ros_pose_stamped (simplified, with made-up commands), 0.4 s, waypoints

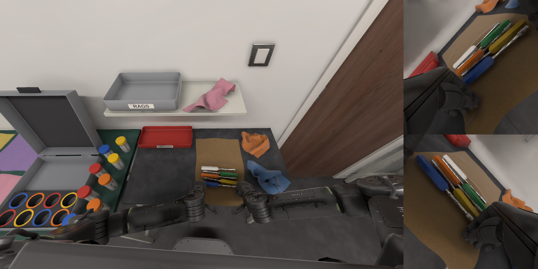R 350 -151 12, 0 0 -100, 99 14 0, 0, tips 11 43 104, 19 41 105, 3 39 105, -11 38 103, -23 39 92. L 344 18 12, 1 0 -100, -100 5 -1, 0, tips 12 -40 104, 18 -42 105, 4 -38 105, -11 -38 102, -23 -40 92. Base. Camera 128 4 708, 63 4 -78, 6 -100 0
right_pose: {position: {x: 0.3505, y: -0.1509, z: 0.0122}, orientation: {x: -0.655, y: -0.756, z: 0.000, w: 0.000}}
right_gripper: {position: 0.0000}
right_thumb: {thumb_x: 0.0114, thumb_y: 0.0426, thumb_z: 0.1036}
right_index: {index_x: 0.0187, index_y: 0.0414, index_z: 0.1053}
right_middle: {middle_x: 0.0026, middle_y: 0.0388, middle_z: 0.1049}
right_ring: {ring_x: -0.0106, ring_y: 0.0381, ring_z: 0.1025}
right_little: {little_x: -0.0233, little_y: 0.0393, little_z: 0.0920}
left_pose: {position: {x: 0.3436, y: 0.0177, z: 0.0120}, orientation: {x: -0.688, y: 0.726, z: -0.002, w: 0.002}}
left_gripper: {position: 0.0000}
left_thumb: {thumb_x: 0.0117, thumb_y: -0.0398, thumb_z: 0.1045}
left_index: {index_x: 0.0178, index_y: -0.0422, index_z: 0.1055}
left_middle: {middle_x: 0.0042, middle_y: -0.0383, middle_z: 0.1048}
left_ring: {ring_x: -0.0106, ring_y: -0.0381, ring_z: 0.1021}
left_little: {little_x: -0.0230, little_y: -0.0399, little_z: 0.0917}
base: {forward: 0.0000, left: 0.0000, turn_left: 0.000}

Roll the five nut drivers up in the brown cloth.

right_pose: {position: {x: 0.3398, y: -0.1520, z: 0.0116}, orientation: {x: -0.655, y: -0.756, z: 0.001, w: 0.001}}
right_gripper: {position: 0.0005}
right_thumb: {thumb_x: 0.0159, thumb_y: 0.0634, thumb_z: 0.0933}
right_index: {index_x: 0.0159, index_y: 0.0280, index_z: 0.0991}
right_middle: {middle_x: 0.0041, middle_y: 0.0336, middle_z: 0.1021}
right_ring: {ring_x: -0.0106, ring_y: 0.0384, ring_z: 0.1025}
right_little: {little_x: -0.0229, little_y: 0.0400, little_z: 0.0920}
left_pose: {position: {x: 0.3319, y: 0.0177, z: 0.0105}, orientation: {x: -0.688, y: 0.726, z: -0.001, w: 0.001}}
left_gripper: {position: 0.0005}
left_thumb: {thumb_x: 0.0159, thumb_y: -0.0635, thumb_z: 0.0936}
left_index: {index_x: 0.0162, index_y: -0.0279, index_z: 0.0994}
left_middle: {middle_x: 0.0042, middle_y: -0.0326, middle_z: 0.1017}
left_ring: {ring_x: -0.0105, ring_y: -0.0384, ring_z: 0.1020}
base: {forward: -0.0001, left: 0.0000, turn_left: 0.000}
